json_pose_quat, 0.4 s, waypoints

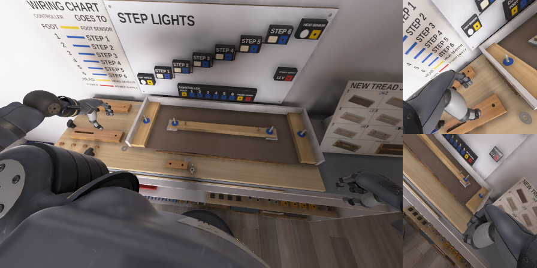R 397 -313 992, 0 0 -100, 84 55 0, 8, tips 15 30 125, 15 63 126, 6 43 74, -10 40 66, -21 39 59. L 294 572 982, 0 0 -100, -94 -34 0, 62, tips 15 -8 124, 24 -85 126, 7 -85 125, -10 -40 66, -21 -39 60. Base. Head 26 56. Camera 114 31 1469, 50 25 -83, 44 -90 0
{"right": {"position": [0.397, -0.313, 0.992], "rotation": [0.000, -0.476, -0.879, 0.000], "gripper": 0.008, "thumb": [0.015, 0.030, 0.125], "index": [0.015, 0.063, 0.126], "middle": [0.006, 0.043, 0.074], "ring": [-0.010, 0.040, 0.066], "little": [-0.021, 0.039, 0.059]}, "left": {"position": [0.294, 0.572, 0.982], "rotation": [0.000, 0.818, -0.576, 0.002], "gripper": 0.062, "thumb": [0.015, -0.008, 0.124], "index": [0.024, -0.085, 0.126], "middle": [0.007, -0.085, 0.125], "ring": [-0.010, -0.040, 0.066], "little": [-0.021, -0.039, 0.060]}, "base": [0.000, 0.000, 0.000], "head": [0.455, 0.977]}

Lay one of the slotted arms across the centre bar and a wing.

{"right": {"position": [0.397, -0.313, 0.993], "rotation": [-0.001, -0.477, -0.879, 0.000], "index": [0.015, 0.064, 0.126], "ring": [-0.010, 0.040, 0.065], "little": [-0.021, 0.040, 0.059]}, "left": {"position": [0.247, 0.625, 0.953], "rotation": [0.000, 0.818, -0.576, 0.000], "thumb": [0.015, -0.009, 0.124], "middle": [0.007, -0.086, 0.125]}, "head": [0.452, 0.978]}
